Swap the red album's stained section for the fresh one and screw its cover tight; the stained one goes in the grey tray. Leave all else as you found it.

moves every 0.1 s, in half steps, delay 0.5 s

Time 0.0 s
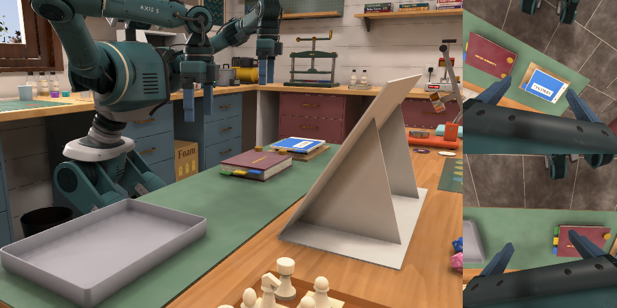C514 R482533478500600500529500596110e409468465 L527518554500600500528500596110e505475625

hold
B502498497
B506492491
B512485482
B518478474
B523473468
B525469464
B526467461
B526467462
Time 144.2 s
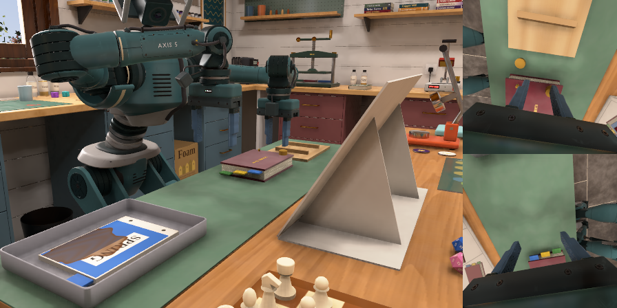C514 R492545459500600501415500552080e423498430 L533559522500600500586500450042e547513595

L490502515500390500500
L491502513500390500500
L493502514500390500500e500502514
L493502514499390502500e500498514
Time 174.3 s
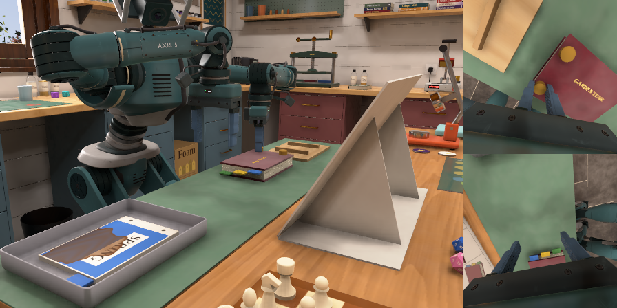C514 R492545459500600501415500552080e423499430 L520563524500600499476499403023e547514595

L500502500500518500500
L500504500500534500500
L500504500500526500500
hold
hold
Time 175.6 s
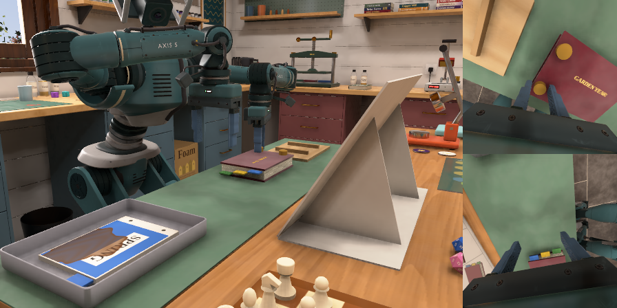C514 R492545459500600501415500552080e423499430 L520563524500600499474499404037e547515595

L521458533e498462539
L515470524e497472527
L507486512e498488513
Le499496502
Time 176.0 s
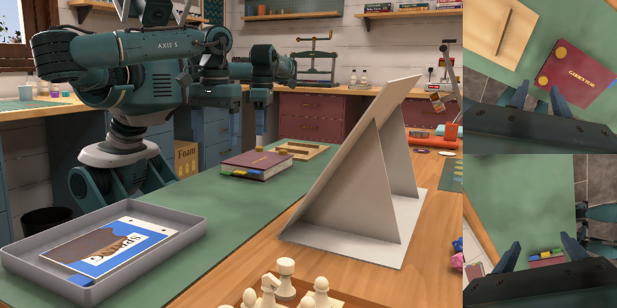C514 R492545459500600501415500552080e423498430 L523547528500600500473500404051e547505600

hold
L500500500
hold
hold
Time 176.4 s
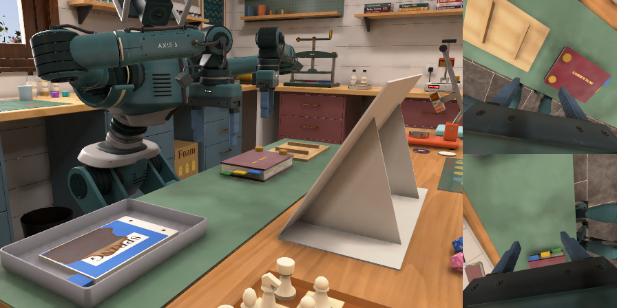C514 R492545459500600501415500552080e423499430 L527539534500600500473500404080e547499606

hold
hold
hold
hold
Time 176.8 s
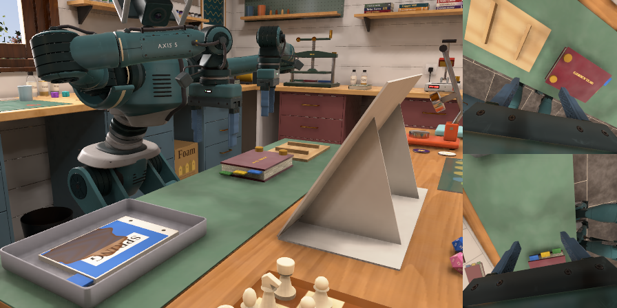C514 R492545459500600501415500552080e423499430 L527538535500600500473500404080e547499606

hold
hold
hold
hold
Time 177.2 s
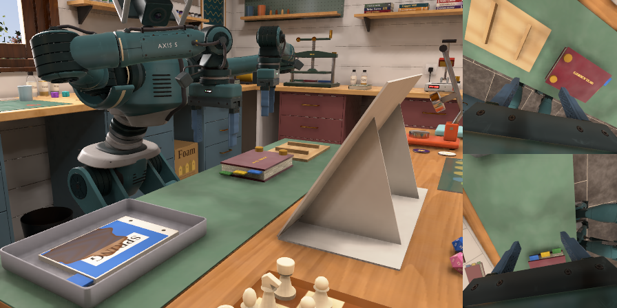C514 R492545459500600501415500552080e423499430 L527538535500600500473500404080e547499606

hold
hold
hold
hold
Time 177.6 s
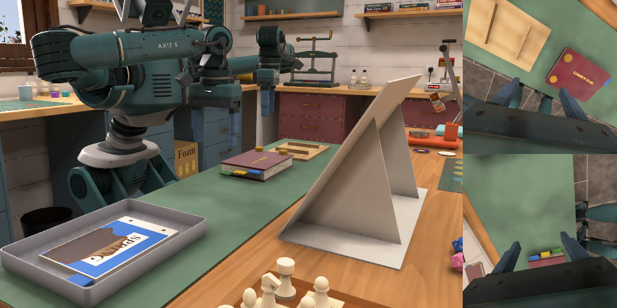C514 R492545459500600501415500552080e423499430 L527538535500600500473500404080e547499606

done
